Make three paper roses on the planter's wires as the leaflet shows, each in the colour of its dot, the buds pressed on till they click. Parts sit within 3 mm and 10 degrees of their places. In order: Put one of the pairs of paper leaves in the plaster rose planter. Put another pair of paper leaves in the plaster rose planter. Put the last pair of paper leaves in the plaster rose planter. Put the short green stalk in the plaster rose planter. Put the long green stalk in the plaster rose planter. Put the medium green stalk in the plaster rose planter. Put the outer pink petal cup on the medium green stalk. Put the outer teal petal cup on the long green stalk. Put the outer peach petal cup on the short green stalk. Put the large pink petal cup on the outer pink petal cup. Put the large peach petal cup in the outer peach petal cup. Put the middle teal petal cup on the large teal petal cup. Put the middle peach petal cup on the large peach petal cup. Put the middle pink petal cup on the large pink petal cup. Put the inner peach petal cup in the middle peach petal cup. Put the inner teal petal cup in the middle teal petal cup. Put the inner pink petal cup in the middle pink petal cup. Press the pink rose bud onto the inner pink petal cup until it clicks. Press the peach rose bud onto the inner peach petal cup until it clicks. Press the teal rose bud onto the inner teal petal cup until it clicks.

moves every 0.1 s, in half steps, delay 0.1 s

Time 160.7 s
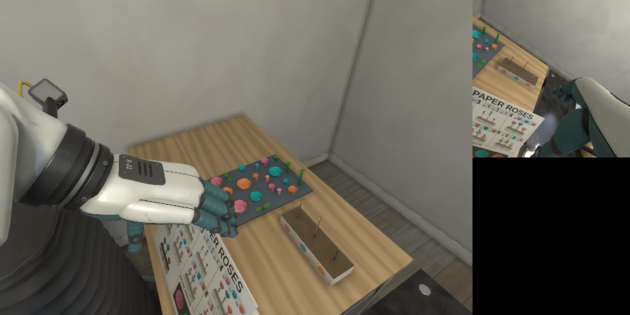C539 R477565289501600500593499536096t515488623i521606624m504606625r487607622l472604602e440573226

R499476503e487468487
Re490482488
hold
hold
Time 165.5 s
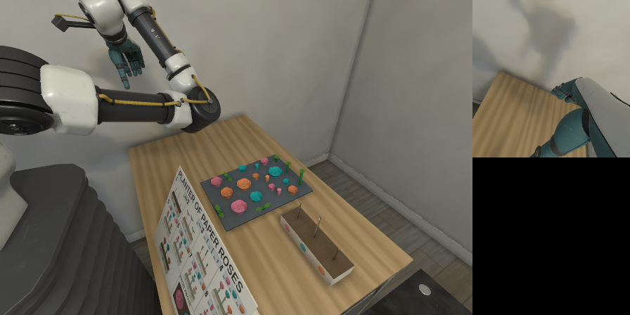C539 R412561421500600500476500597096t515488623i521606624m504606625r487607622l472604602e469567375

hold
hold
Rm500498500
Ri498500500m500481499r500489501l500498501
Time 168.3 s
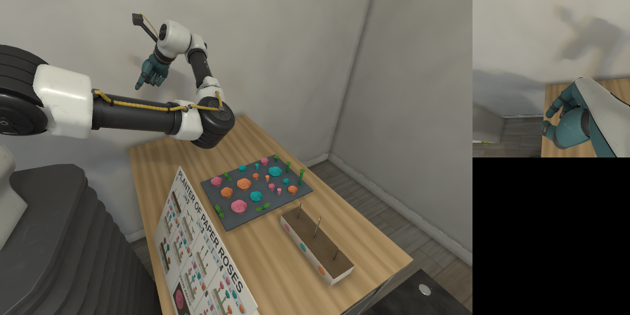C539 R413572433432565466478526594003t515534623i516560624m506543573r490540565l479539559e479569362

R538506538487526527500
R543508539487526525500
R548510538489528524500
R553510540491530523500
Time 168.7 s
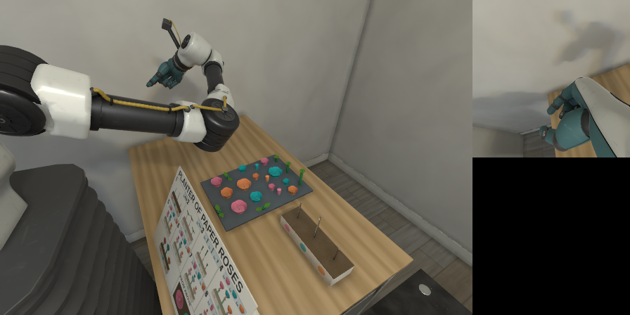C539 R422573442415547475489532594011t515528624i515565626m506544574r490540566l479539559e481569358

R559510541491532523500
R565512539491532520500
R570514536491532520500
R576516535493534519500
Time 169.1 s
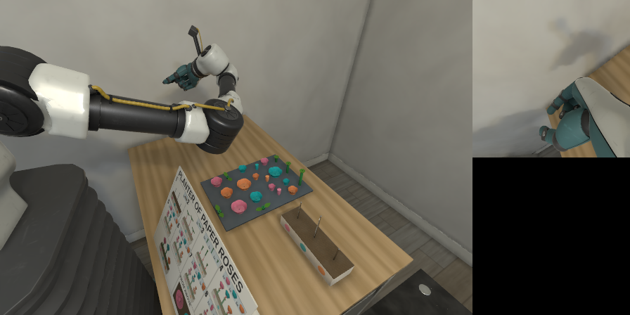C539 R435576451405532492505538592011t515528624i515565626m506544574r490540566l479539559e484567354

R581518534494536516500
R583518530492536514500
R588518527492536514500
R595518523494536513500
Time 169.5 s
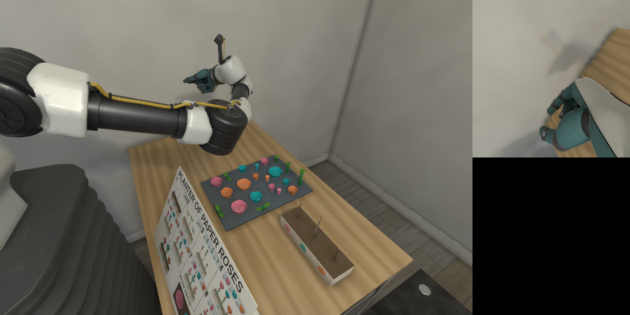C539 R453579459403520516523545586011t515528624i515565626m506544574r490540566l479539559e486566351

R597518519495536510500
R598518514496538509500
R602520509496538509500
R604518503495538508500
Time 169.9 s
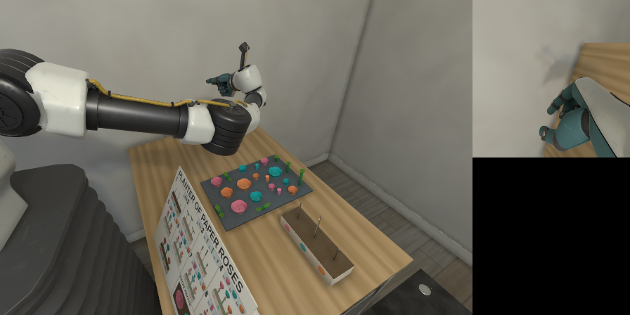C539 R474584464410513540541550576011t515528624i515565626m506544574r490540566l479539559e488564348

R604516500494536506500
R603514494496536505500
R602514490498536504500
R597512486497534502500
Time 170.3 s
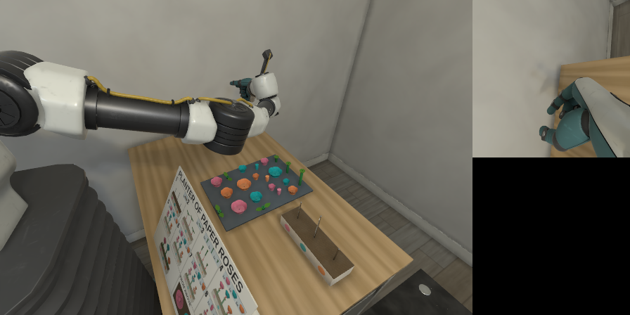C539 R498588465423511562557555561011t515528624i515565626m506544574r490540566l479539559e490562346

R586510483498530501500
R568506483498524501500
R545502486498518501500
R527498490500512500500
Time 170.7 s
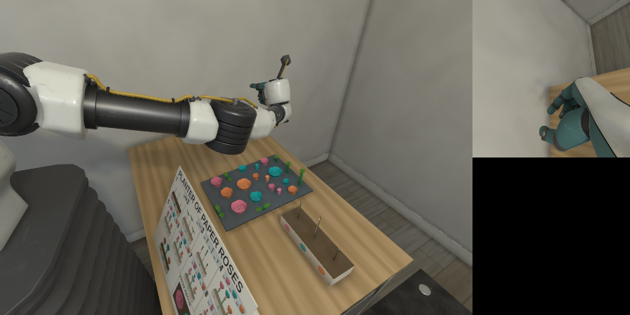C539 R516591463436511576567556548011t515528624i515565626m506544574r490540566l479539559e491561344

R514496491500506500500
R506496494500504500500
hold
hold
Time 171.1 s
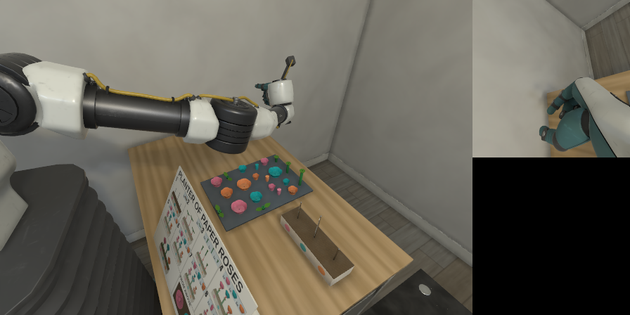C539 R520591462440511579569557545011t515528624i515565626m506544574r490540566l479539559e491560344

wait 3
R493492497501500502500
R494488499502502506500
R495480503506506513500
R495472510507510519500
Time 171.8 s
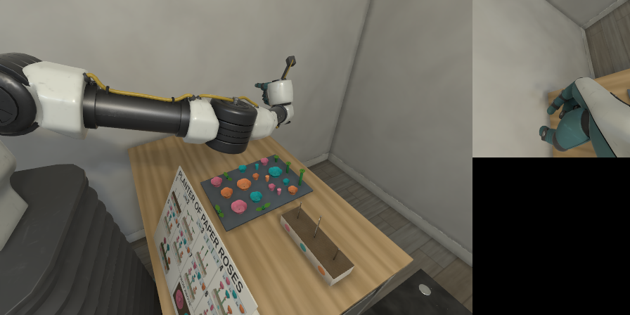C539 R520590463440509580568558544011t515528624i515565626m506544574r490540566l479539559e491560344

R494468513507514526500
R495460515510516534500
R498454515512518542500
R499450517515520550500
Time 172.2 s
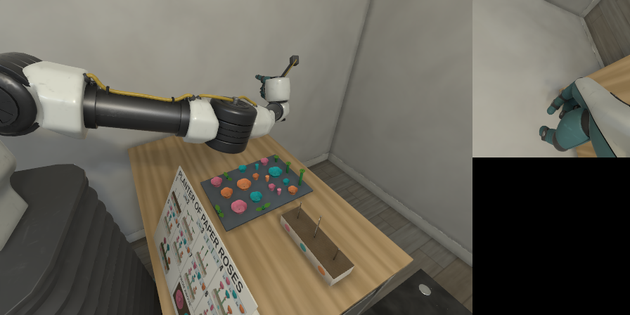C539 R520583467449491585559569542011t515528624i515565626m506544574r490540566l479539559e491560344

R499450517516522556500
R499450517515524561500
R501450516515522569500
R502452515515522576500
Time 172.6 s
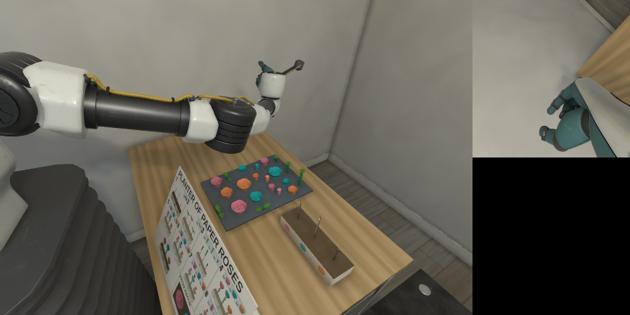C539 R522572471472465590533584543011t515528624i515565626m506544574r490540566l479539559e491561345

R503460512515522583500
R505470511512524587500
R505484508510526595500
R506502506506528600500
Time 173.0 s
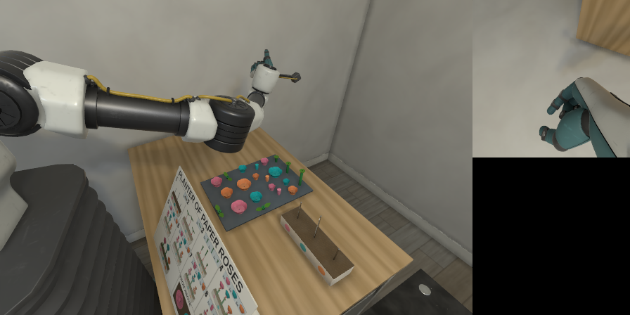C539 R525565475508452587493587549011t515528624i515565626m506544574r490540566l479539559e490561347

R506528501502532605500
R505554492494536599500
R501580483480536584500
R494596471470530564500
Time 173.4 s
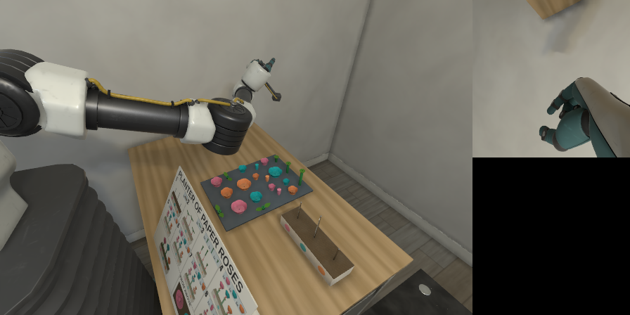C539 R529574475561481577446561558011t515528624i515565626m506544574r490540566l479539559e489563348

R478608462460524553500
R461614454454518550500
R442610449453512549500
R426602443452506547500
